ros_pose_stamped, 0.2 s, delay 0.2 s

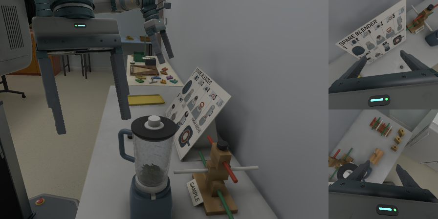R 551 -287 373, 28 -30 -91, -75 -66 -1, 100. L 582 361 361, 42 -7 -91, -15 -99 0, 128. Base. Camera 709 -597 550, -11 90 -42, 99 15 6
right_pose: {position: {x: 0.5506, y: -0.2870, z: 0.3729}, orientation: {x: 0.891, y: -0.403, z: 0.191, w: 0.081}}
right_gripper: {position: 0.0995}
left_pose: {position: {x: 0.5822, y: 0.3609, z: 0.3614}, orientation: {x: 0.973, y: -0.075, z: 0.217, w: 0.018}}
left_gripper: {position: 0.1278}
base: {forward: 0.0000, left: 0.0000, turn_left: 0.000}

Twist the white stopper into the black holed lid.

right_pose: {position: {x: 0.5450, y: -0.2985, z: 0.3729}, orientation: {x: 0.891, y: -0.403, z: 0.189, w: 0.085}}
left_pose: {position: {x: 0.5831, y: 0.3612, z: 0.3607}, orientation: {x: 0.973, y: -0.074, z: 0.217, w: 0.018}}
base: {forward: -0.0001, left: 0.0000, turn_left: -0.001}
